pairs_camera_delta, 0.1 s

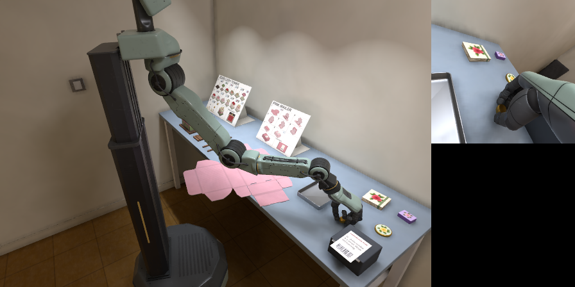R 517 303 1030, 5 86 51, 93 15 -34, 19, tips 20 36 150, 31 73 150, 8 74 150, -13 49 80. Base. Camera 824, -5 -86 -50

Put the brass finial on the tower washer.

position x=+1 y=+2 z=+1 rotation rx=-0.1 ry=+0.1 rz=-0.1 grip=-16 thumb thumb_x=+1 thumb_y=+15 thumb_z=-4 index index_x=-1 index_y=-5 index_z=-2 middle middle_x=+0 middle_y=-7 middle_z=-2 ring ring_x=+0 ring_y=+0 ring_z=-4 | base forward=+0 left=+0 turn_left=+0.0
